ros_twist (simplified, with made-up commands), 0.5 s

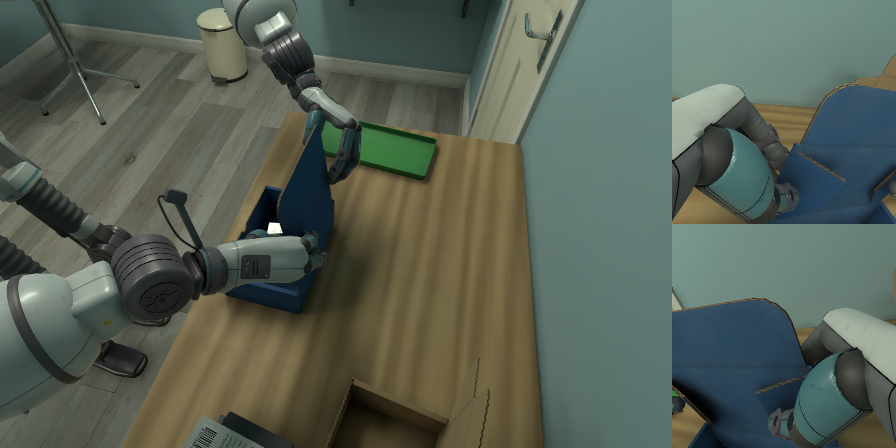R 765 -82 965, 7 75 -66, 100 -2 9, 7, tips 20 39 153, 30 67 154, 6 67 154. L 773 84 967, 4 -75 -67, -100 2 -8, 5, tips 20 -41 153, 29 -65 154, 5 -67 154. Base. Camera 915 -473 1529, -14 61 -78, 97 22 0

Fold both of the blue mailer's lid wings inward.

right_twist: {linear: {x: 0.000, y: 0.000, z: 0.000}, angular: {x: 0.00, y: 0.00, z: 0.00}}
right_gripper: {position: 0.031}
right_thumb: {thumb_x: 0.002, thumb_y: -0.023, thumb_z: 0.001}
right_index: {index_x: 0.001, index_y: 0.033, index_z: 0.001}
right_middle: {middle_x: 0.000, middle_y: 0.035, middle_z: 0.001}
left_twist: {linear: {x: 0.000, y: 0.000, z: 0.000}, angular: {x: 0.00, y: 0.00, z: 0.00}}
left_gripper: {position: 0.026}
left_thumb: {thumb_x: 0.002, thumb_y: 0.025, thumb_z: 0.004}
left_index: {index_x: -0.001, index_y: -0.035, index_z: 0.000}
left_middle: {middle_x: 0.000, middle_y: -0.031, middle_z: 0.000}
cmd_vel: {linear: {x: 0.000, y: 0.000}, angular: {z: 0.000}}
